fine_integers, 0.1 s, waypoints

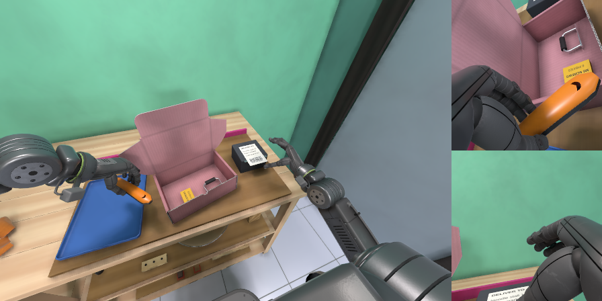R 456 -306 154, 74 55 -38, 66 -50 55, 81, tips 13 -10 103, 18 89 104, 3 90 105, -11 90 102, -24 88 86. L 455 139 166, -1 2 -100, -62 78 2, 23, tips 13 -19 104, 18 -55 106, 3 -54 106, -11 -53 103, -23 -51 91. Base. Camera 130 -27 526, 70 -25 -67, -33 -94 0
45600,-30597,15409,20886,15641,17492,8060,1254,-1041,10327,1775,8907,10424,331,8967,10526,-1054,8997,10215,-2367,8788,8574,45529,13861,16594,10394,-29634,-333,2277,1324,-1940,10445,1777,-5506,10570,334,-5448,10565,-1075,-5339,10260,-2347,-5089,9135,0,0,0

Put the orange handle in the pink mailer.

45633,-30675,15380,20896,15723,17446,8060,1252,-1034,10329,1776,8898,10428,330,8961,10529,-1056,8989,10218,-2367,8783,8577,48118,5554,14556,17835,-25833,-102,826,1219,-3551,10040,1745,-4625,10335,357,-4991,10416,-995,-5008,10196,-2340,-5085,9137,-19,-19,1
